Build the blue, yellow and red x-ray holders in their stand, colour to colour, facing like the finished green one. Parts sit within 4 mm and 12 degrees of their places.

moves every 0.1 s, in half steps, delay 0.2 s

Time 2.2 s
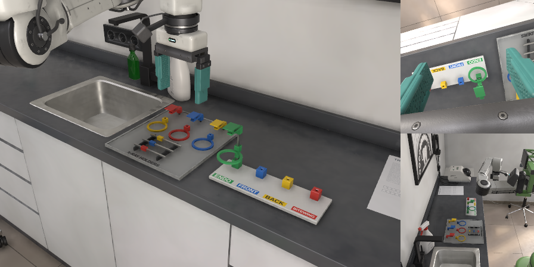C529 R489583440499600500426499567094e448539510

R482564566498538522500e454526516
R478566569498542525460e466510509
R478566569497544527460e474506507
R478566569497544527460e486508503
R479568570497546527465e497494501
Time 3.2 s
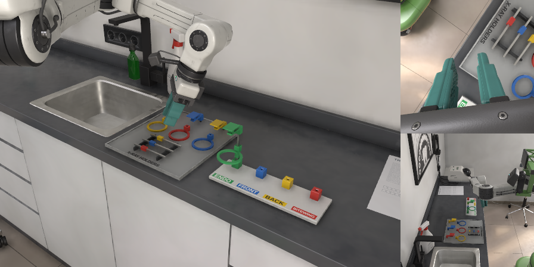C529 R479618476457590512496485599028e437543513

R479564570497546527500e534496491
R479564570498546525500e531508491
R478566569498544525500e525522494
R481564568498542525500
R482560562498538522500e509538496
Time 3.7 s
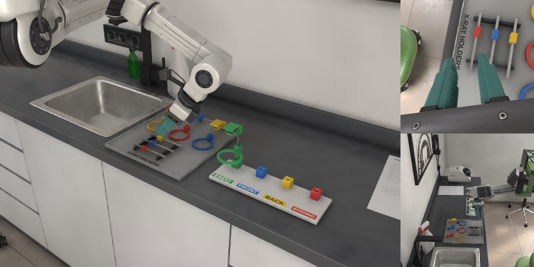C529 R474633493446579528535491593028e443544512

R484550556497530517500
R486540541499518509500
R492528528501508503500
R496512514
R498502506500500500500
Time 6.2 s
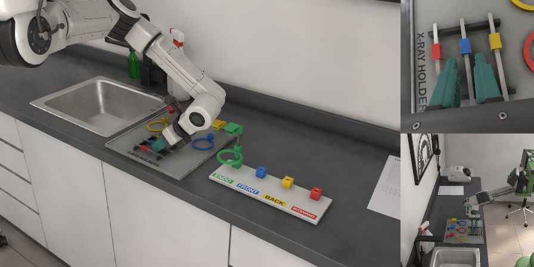C529 R469656508443571542560500580013e447559510

hold
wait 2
R501488498
R501468498
R505446492502494494500e490458508
R512426474503486481500e475442513
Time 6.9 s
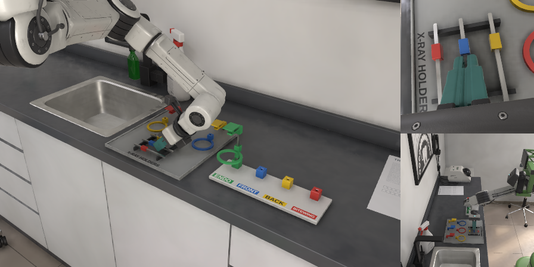C529 R469654508443571542560500580004e446557510

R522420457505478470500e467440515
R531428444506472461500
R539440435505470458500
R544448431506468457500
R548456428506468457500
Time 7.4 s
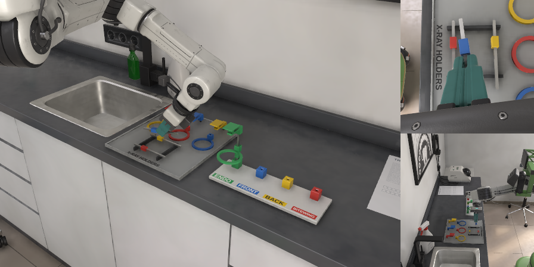C529 R473638500453580537546487588004e440546513

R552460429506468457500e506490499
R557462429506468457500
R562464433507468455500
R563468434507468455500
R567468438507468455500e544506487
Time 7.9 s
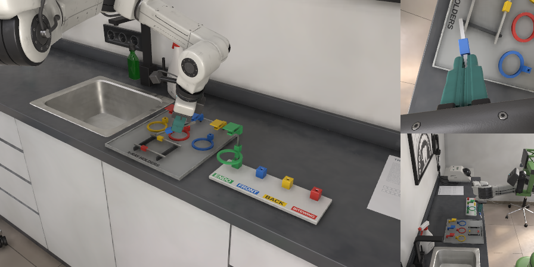C529 R488625479481593532507469595004e441543512

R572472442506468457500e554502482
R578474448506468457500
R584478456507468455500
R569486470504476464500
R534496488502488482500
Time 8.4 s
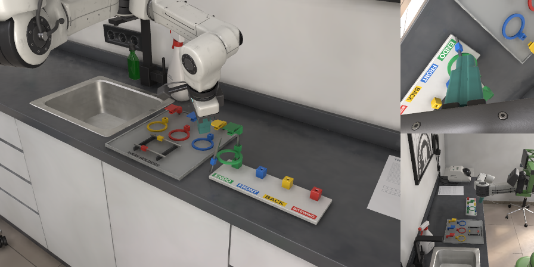C529 R507617464510593536466469589000e455545507

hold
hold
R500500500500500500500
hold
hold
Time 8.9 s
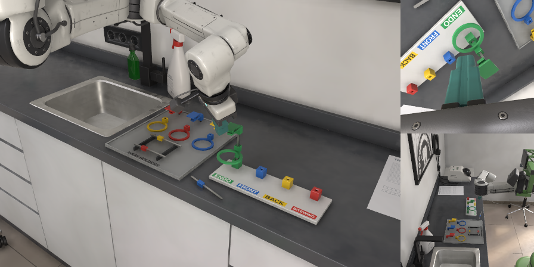C529 R513616461518590539455472585000e458547506

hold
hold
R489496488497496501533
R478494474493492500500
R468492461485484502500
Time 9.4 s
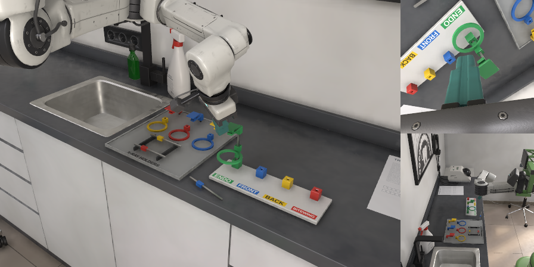C529 R513616461517591539455472585000e458547506

R461490454478476505500
R452490446472470506500e489530502
R448490441471468505500e486534503
R445488437469466504500e486522503
R449490439470466507500e487506506
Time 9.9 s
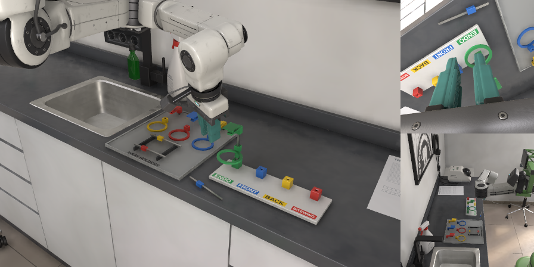C529 R503614450508597524439485578029e456554506

R456490446472472506500e485504505
R462492455478478505500e485516505
R472494466486484503500e493516503
R478496474492492502500
R488498485
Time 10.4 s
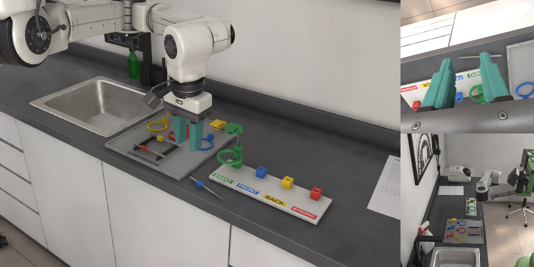C529 R491612436500600502422499562033e453557507

hold
R500500500500500500500
hold
R502500501500500500496
R504510509500506504500
R505522518499514509500
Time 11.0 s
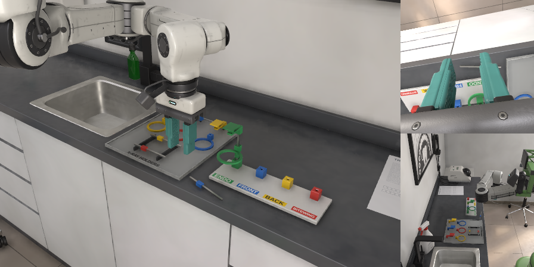C529 R489611433500600500420500560033e453558507

R507530526499526516500
R508532529499536521500
R508532529498544525500
R508534529499548528500
R509536527499550528500
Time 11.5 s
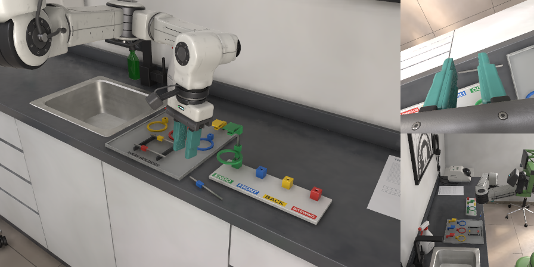C529 R491619440484599501439490579029e453560507

R508534529499548528500e538496481
R508534529499548528500e544486478
R509534531499550528500e551472475
R510536530498550529500e549482474
R510534530499548528500e553480469
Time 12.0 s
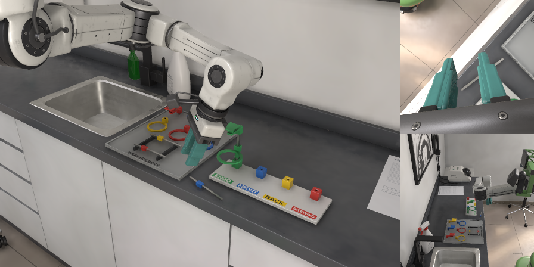C529 R493628448462592512484480597029e463558502

R508536529499548528500e555478466
R510534530499548528500e551490464
R510534530498548529500e544508464
R508534529498548529500
R508536529499550528500
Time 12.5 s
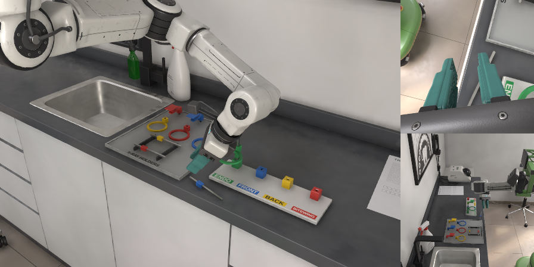C529 R496638456448580531531484594029e477556493

R508534529497548527500
R507532526498544525500
R507530523499536521500
R508526521499526513500
R506522520500516507500
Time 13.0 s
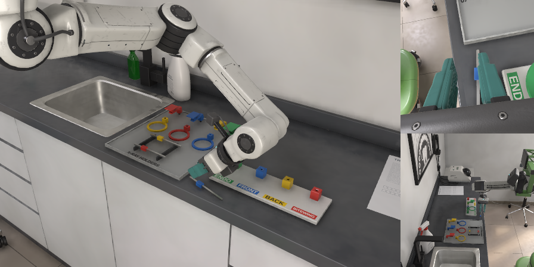C529 R498647463447568551568497573029e484561484

R502514511501508503500e507500493
hold
hold
hold
R500514500502500501500
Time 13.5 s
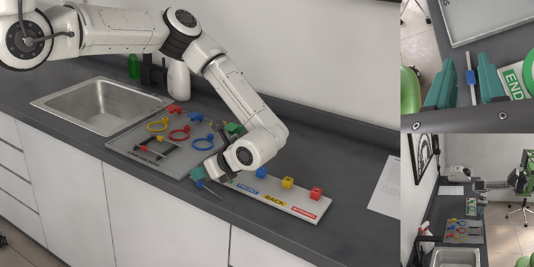C529 R499650465449566555573500568029e486561483

R500530500502500504500
R498536499
R497530501501500503500
R498518499
R500506500
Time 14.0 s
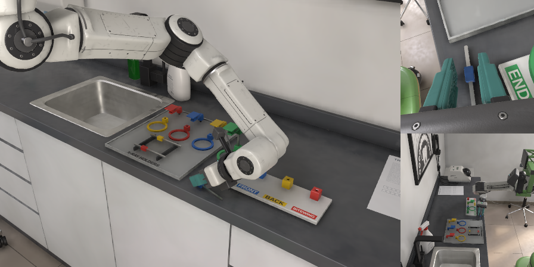C529 R499656465447564556573501568029e487567480

hold
R500498500
hold
hold
R500500500500500500471
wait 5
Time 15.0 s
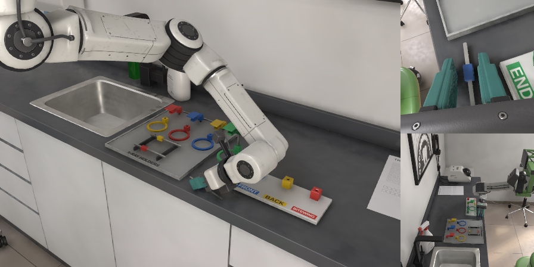C529 R499657465447564556573501568024e487568480

hold
hold
R500488500501500498500
R501468498502498497500
R507454497501490487500
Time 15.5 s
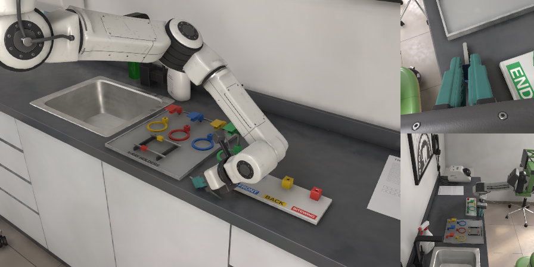C529 R499657465447564556573501568011e487567480

R510452495502480475500e482458531
R516456494502472463500e478454535
R521460492502468459500
R524462492502468456500
R527462491503468454500
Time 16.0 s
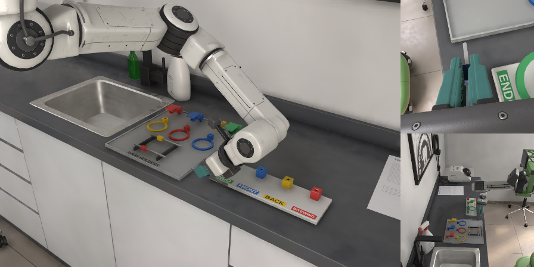C529 R501646464454574550561485578011e482557488

R530464490503466454500
R533468493503466454500
R535472494502468456500
R538472493502468456500e480478516
R541476495503466454500e486478510
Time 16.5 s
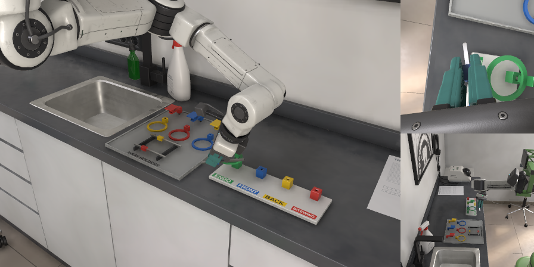C529 R509637462474588540524466591011e475550495

R543480496504466456500e488484511
R544486497503468454500
R547486501503468454500
R546492506503468454500
R545500507502468456500
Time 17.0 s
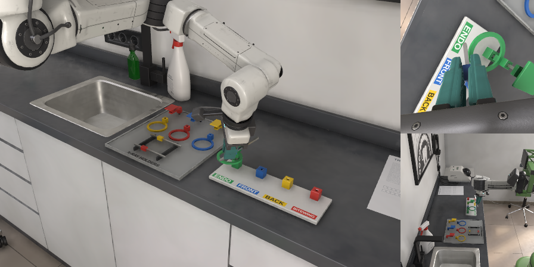C529 R521632461500592538481463591011e471547498

R544506509502468456500
R542512512503468454500
R540516516504468456500e502524497
R536520518504468456500
R533520519503470457500
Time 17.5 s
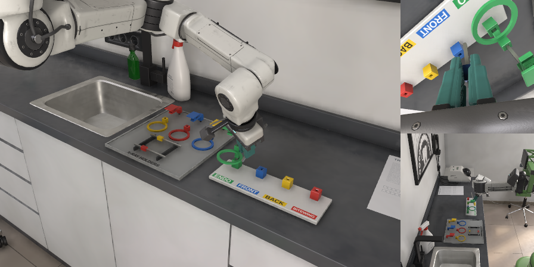C529 R532633464525587543442477578011e470553498

R528522520502472463500
R523522519501478472500
R520522517502486482500
R513516513502494489500
hold
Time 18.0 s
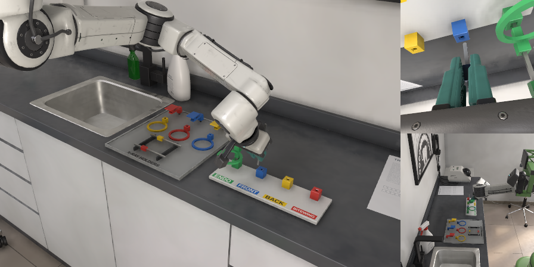C529 R540639469539575553421498561011e470562497

hold
R498500499500500500500
hold
R500502500
R502504501
R502508501
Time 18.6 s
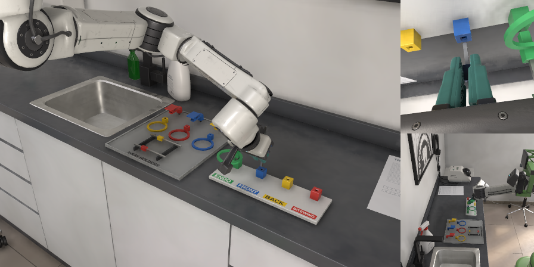C529 R541641470540574554420500560011e469564497

R502510501
R501510498
R500510500e506500494
R500510500
R500510500
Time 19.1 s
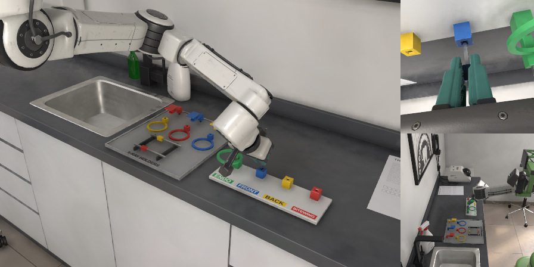C529 R542643470540574554420500560011e469565497

R500512500
R500512500
R500512500
R500512500
R500510500
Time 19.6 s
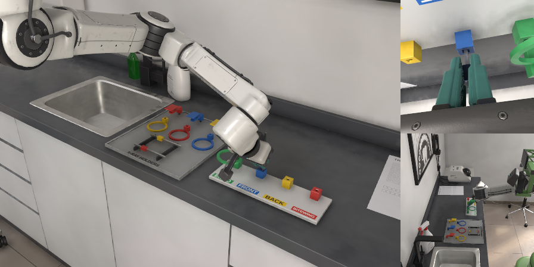C529 R542646470540574554420500560011e470567496

R500510500
R500506500
hold
R500502500
hold
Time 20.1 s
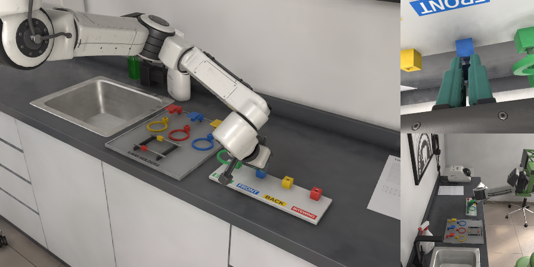C529 R542649470540574554420500560011e470568495

R500500500
hold
hold
hold
R500500500500500500517
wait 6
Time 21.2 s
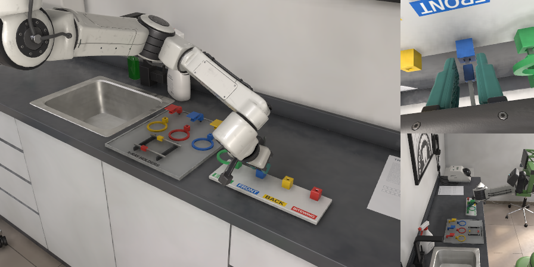C529 R542649470540574554420500560028e470568495

R494490494
R485476483
R468460472499508509500
R447450469498518522500e491452518
R431452475496528533500e480436528
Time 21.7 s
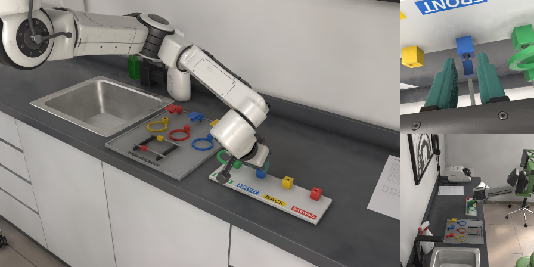C529 R538644467540575553421498562028e469566496

R423462487494534539500
R419474505495536542500
R418480517494538543500
R420488530492538542500e442442532
R422496538492536542500
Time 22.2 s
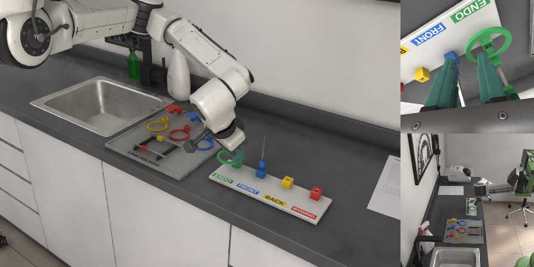C529 R518635465526588540447478582028e460551505

R426500546494536543500
R432504552493538545500
R438508558494538543500e458470514
R440510561494536543500e469476509
R443514563494536543500e481482504
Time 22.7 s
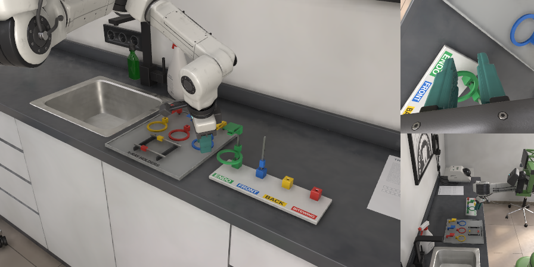C529 R500635478501595530488471595028e447540511

R447516566494538543500e482488505
R450518568492538542500e492496502
R453520570494538543500e503504499
R456522569495538542500e511508498
R457524568495536542500
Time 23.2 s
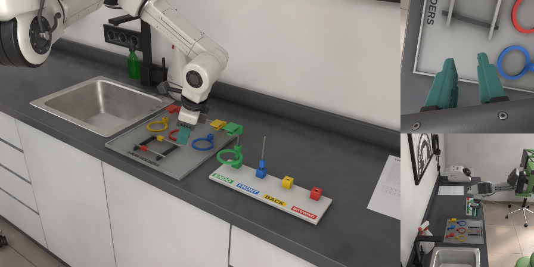C529 R486640496474592528530480593028e443537511

R460526567494534539500e504530500
R462528564495530535500
R469526553497522524500e489540507
R476520542499512513500e474540507
R484512525e478532505
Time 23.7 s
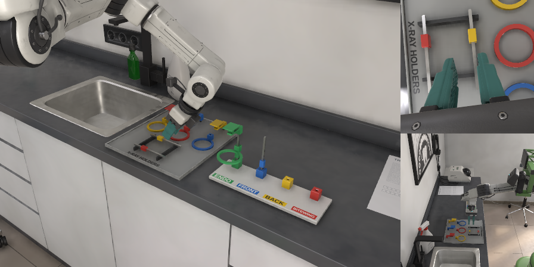C529 R476647512454582534559499581028e444545512

R494504510502502501500e489514502
Re500502500
hold
hold
R501510498
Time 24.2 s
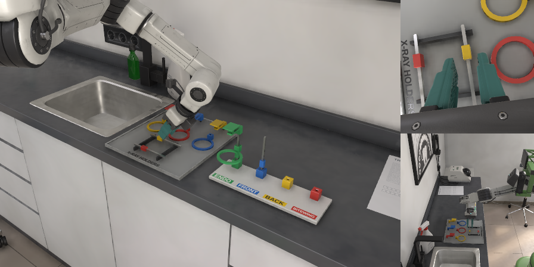C529 R474649516453581536561500580028e440548512

R501526498
R498534499
R498532499
R498522499
R500510500
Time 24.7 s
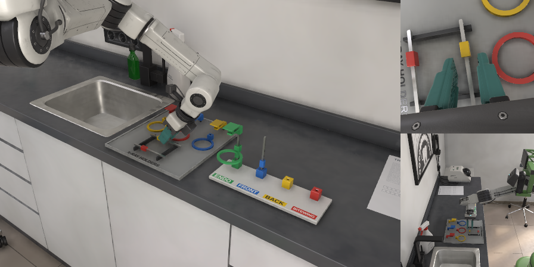C529 R474655516453581535560500580028e441553512

hold
hold
R498500499500500500472
hold
hold
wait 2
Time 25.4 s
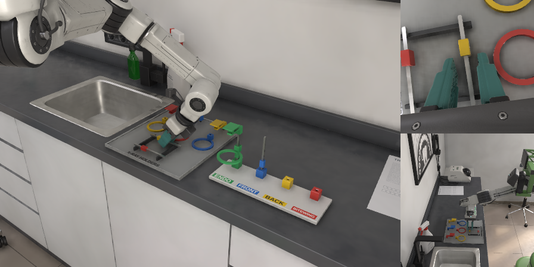C529 R474656516453581536560500580021e442554512

hold
R501494498
R502476497
R505456492499496497500
R515432472501488487500e487450506
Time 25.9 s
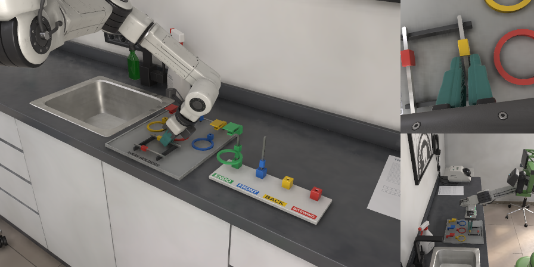C529 R474656515453581536560500580011e442554512

R528418452504480474500
R538418436506474464500
R542428430505470458500
R546436427506468457500e479468503
R550440425506468457500e490472501
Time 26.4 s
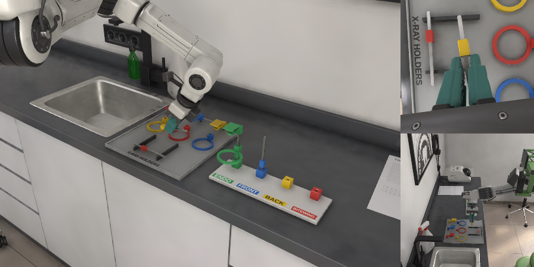C529 R480637504466588532546486588011e435541514

R555444424506468457500e507478497
R558448423507468455500e514486497
R563452424507468455500e530494493
R564456425504468456500e540500490
R569462425504468456500e554504487
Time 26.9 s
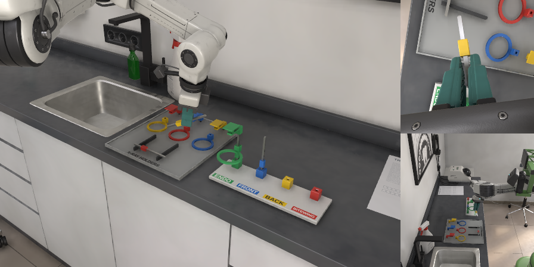C529 R494622484495595532510469595011e438536513

R575468427507466455500e572510479
R582476431507466455500e584516472
R587486437507468455500e592526463
R592496445507468455500e594532456
R595510454507468455500
